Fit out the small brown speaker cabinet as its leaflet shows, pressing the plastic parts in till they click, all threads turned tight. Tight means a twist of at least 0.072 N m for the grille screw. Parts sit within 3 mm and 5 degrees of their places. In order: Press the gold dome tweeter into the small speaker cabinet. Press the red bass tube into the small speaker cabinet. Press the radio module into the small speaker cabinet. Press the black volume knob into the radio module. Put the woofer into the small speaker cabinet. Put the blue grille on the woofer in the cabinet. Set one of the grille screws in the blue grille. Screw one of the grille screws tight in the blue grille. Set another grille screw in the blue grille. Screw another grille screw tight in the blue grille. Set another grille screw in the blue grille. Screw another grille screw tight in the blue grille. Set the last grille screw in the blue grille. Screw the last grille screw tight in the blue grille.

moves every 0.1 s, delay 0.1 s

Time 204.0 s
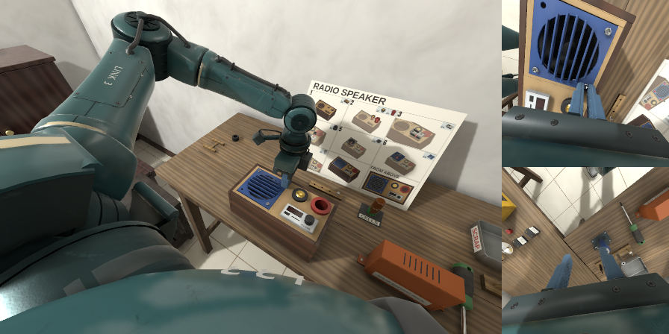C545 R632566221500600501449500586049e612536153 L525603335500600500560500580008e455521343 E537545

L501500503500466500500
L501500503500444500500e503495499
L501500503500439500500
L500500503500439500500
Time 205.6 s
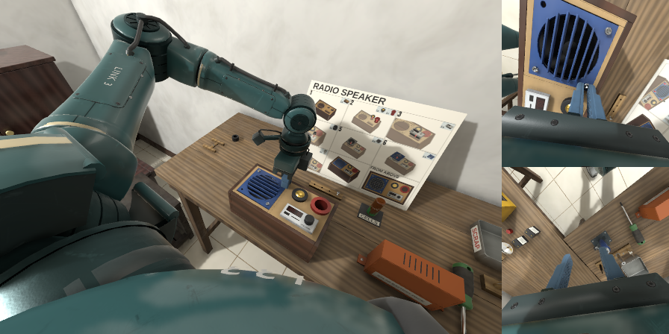C545 R632566221500600501449499586049e611536153 L525603335500600500559500581008e455522343 E537545

L501500502500467500500
L502500501500443500500e504495499
L501500503500439500500
L500500503500440500500
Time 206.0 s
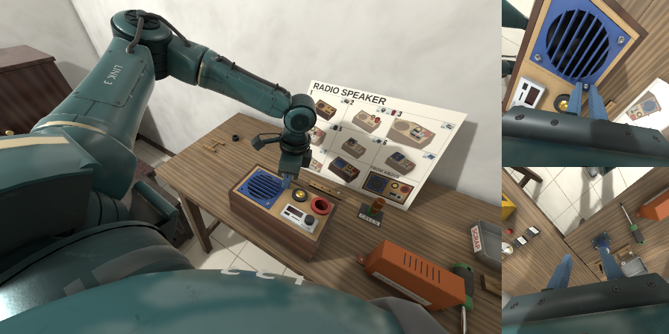C545 R632566221500600501449499586049e612536153 L525603336500600500517500599013e456521343 E537545

L499500503500440500500e501496499
L499500502500439500500
L499499502500443500500
L499500501499463500500
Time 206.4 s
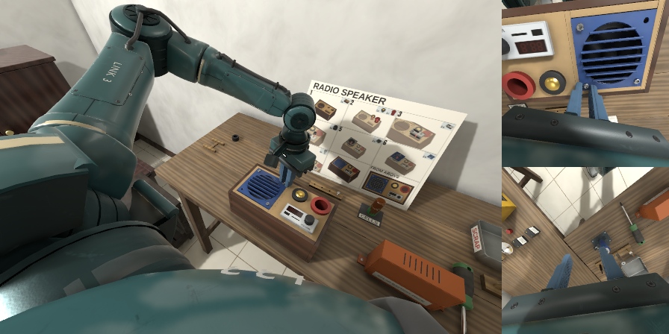C545 R632566221500600501449499586049e612536153 L525603337500600501435500576013e456519343 E537545

Le502496499
L500500500500498500500
hold
hold
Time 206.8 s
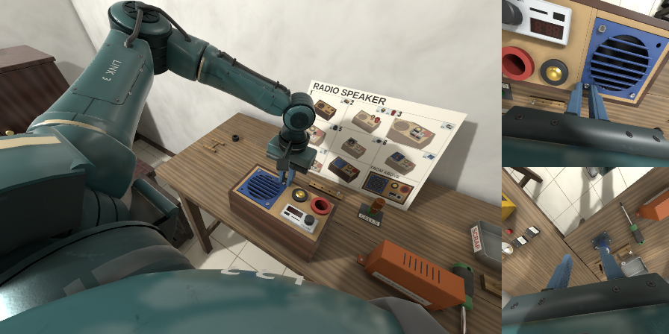C545 R632566221500600501449499586049e612536153 L524603337500600500420500560013e456518343 E537545

L500500499500525500487
L501500498500550500500
L501501497500560500500e500505501
L500501497500560500500
